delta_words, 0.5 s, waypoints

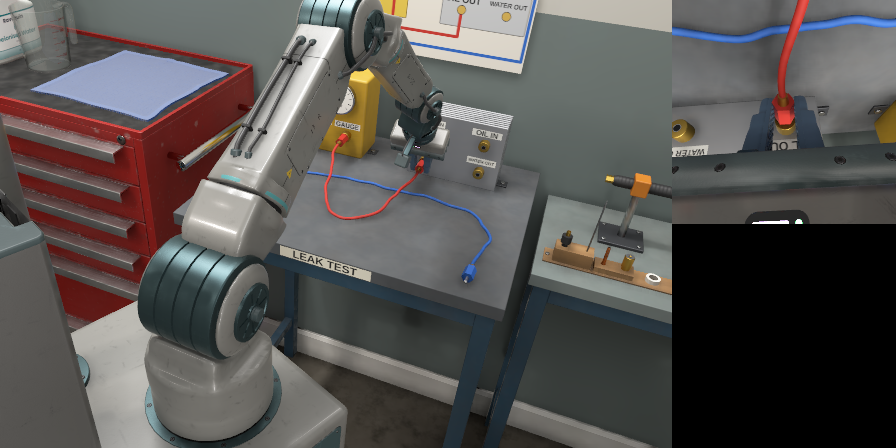R 216 607 1137, 18 86 48, -93 -1 37, 19. Base. Camera 654, 3 56 83, 100 -5 0

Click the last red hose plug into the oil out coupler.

R right 8 up 1 away 21 tipaway 1 close 19 B500500500
